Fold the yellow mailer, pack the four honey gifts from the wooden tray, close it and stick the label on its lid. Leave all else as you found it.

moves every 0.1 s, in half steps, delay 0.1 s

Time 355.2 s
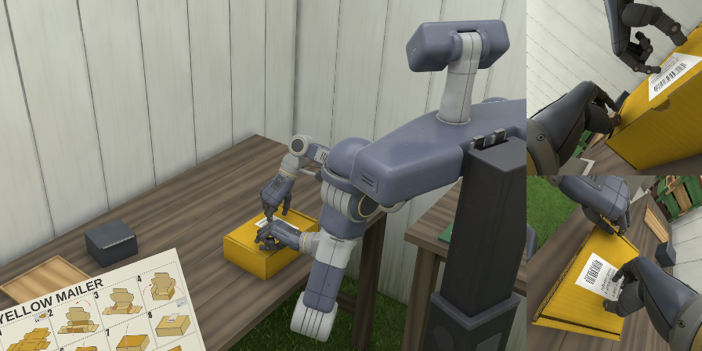C530 R511752624502598520427515434025t515518624i516574625m506543574r490540565l479540558e590711591 L500753589428567518554570454000t515461623i515439626m506456574r490460566l478461560e529731492

R485506517i499505501r500501501l500499501 Lt511538503
R498506506 Lt511538503
Lt511539503
Rt500502500i499502501 Lt512541502i500498500
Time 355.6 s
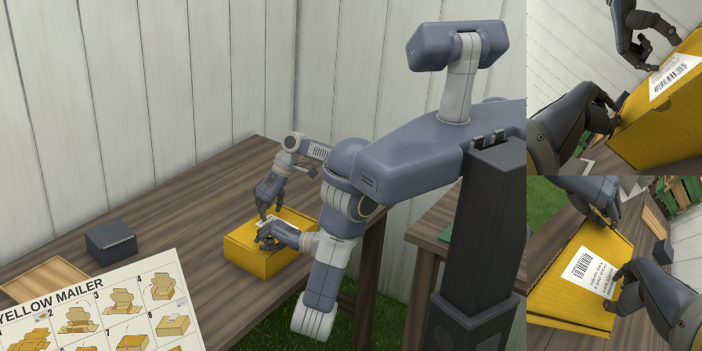C530 R508752627501598520427515434026t515518624i515576625m506543574r490540566l478539560e586704595 L500753589428567517554571454000t515462623i515439626m506456574r490460566l478461560e529731492

R500496504t500503500i500499500 L502508504t512549499i499490500
R500480504t501514498i501487498m500500498r500500498l501500499 L502488502t513552498i500487500
R518448503500512500500t502526493i503474493m500500497r500500497l501500497e505512490 L499462490t513549497m500501500
R546420499496528502500t503530490i504470490m500500497r500500497e519532481 L494440472502502496500t513541495
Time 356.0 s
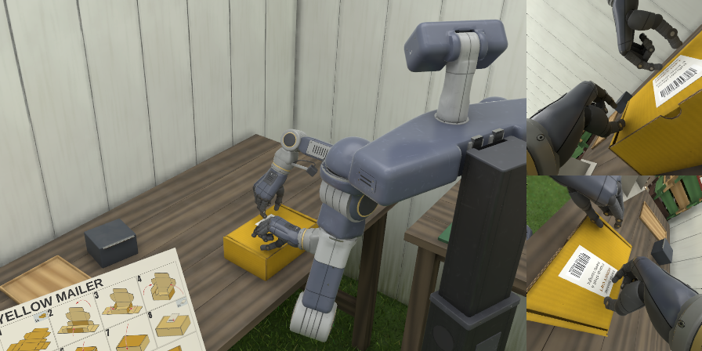C530 R508748628502598521426515435013t516528623i516567624m506543573r490540565l479539559e586704595 L499749589428567517554570453021t520478625i515428626m506456574r490460566l478461560e529731492

R570420502492546505500t499489502i499509502m500500502r500500502l500500501e533546478 L479436445508502495500t508528495
R586434509488560505500t498480505m500500502r500500502e540550476 L463444425514502493500t498498500
R593444514486568505500m500500502r500500502 L453454419517502491500t489475504
R593448518486570507500i499506501 L451458419517502491500t488473503e442416408
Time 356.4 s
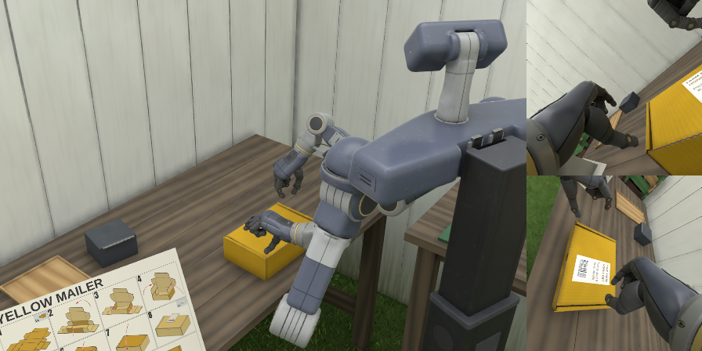C530 R521734629504599514409509460010t516529623i516565624m506543574r490540565l479539559e593713590 L494738579431569522556570456054t529510622i515425626m506457574r490460566l478461560e518723481

R593448518486570507500 L451458419517504491500t492480501e454400405
R595448518486570505500 L453458419517504491500t495490499e474390402
R569464512490550503500 L468470442512502493500e492418433
R530486504 L489488477
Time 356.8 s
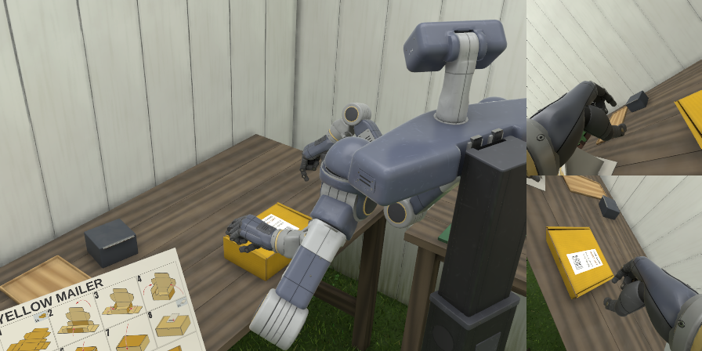C530 R543721633502600501401501516020t515522624i515571625m506543574r490540566l479539559e600721586 L482728559438571534561571464025t516481625i515425626m506457574r490460566l478461560e508702459

hold
hold
hold
hold
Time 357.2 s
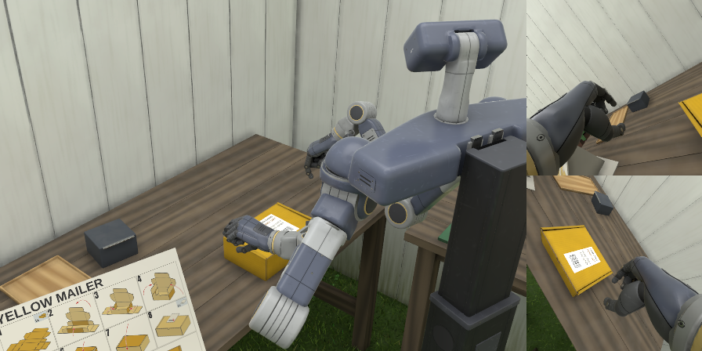C530 R544721633502600499402502520020t515522624i515571625m506543574r490540566l479539559e600721585 L482727559439571535561571465024t515480624i515425626m506457574r490460566l478461560e508697456

L504498496
L506496494
L508496495
hold
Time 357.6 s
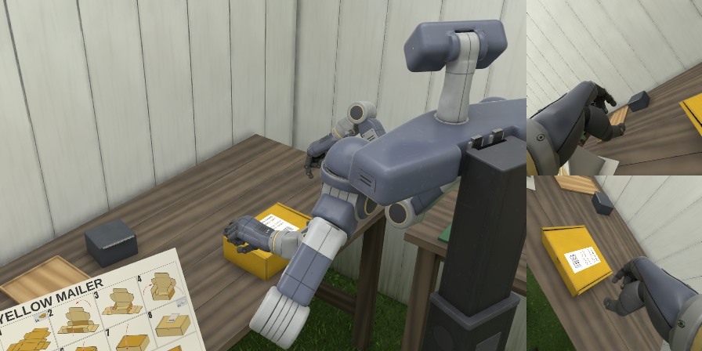C530 R544721633502600500402502519020t515522624i515571625m506543574r490540566l479539559e600721585 L482727558439571535561571465024t515480624i515425626m506457574r490460566l478461560e508697456

hold
hold
B500500503
B499500512
B497500527
